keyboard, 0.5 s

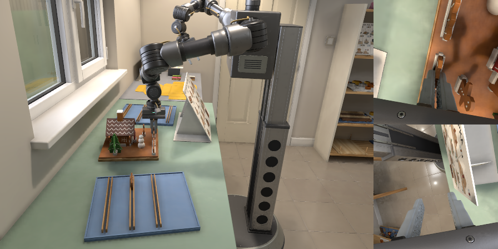R 55 294 1700, 46 84 -28, -87 49 4, 40. L -144 581 1313, 0 100 0, -99 0 -10, 5. Base. Camera 636, 1 38 92, 100 -3 0

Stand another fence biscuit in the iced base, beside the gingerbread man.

L> z19
